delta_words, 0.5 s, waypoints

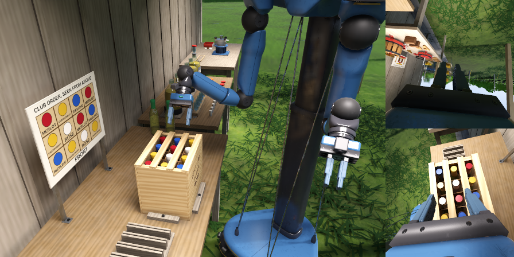R -68 552 1091, -14 77 -62, -98 -1 21, 70. L 365 488 596, -34 62 -71, 90 1 -43, 20. Base. Camera 922, -1 47 88, 100 2 0

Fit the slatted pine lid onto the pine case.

R right 39 up 25 away 22 tipnear 6 tipleft 1 L right 0 B500500500
